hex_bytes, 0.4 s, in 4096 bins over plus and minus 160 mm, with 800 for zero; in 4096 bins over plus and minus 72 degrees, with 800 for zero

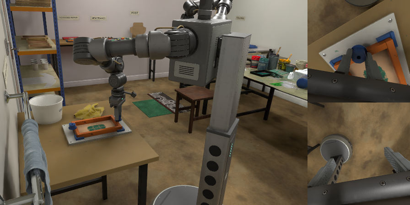R 232 302 1770, 0 100 0, 49 0 87, 110. L -169 586 1224, 0 100 0, -23 0 -97, 30. Base. Camera 643, 2 37 93, 100 -4 0

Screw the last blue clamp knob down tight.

80080080080080080000080480B801805809CEBFFF800800800
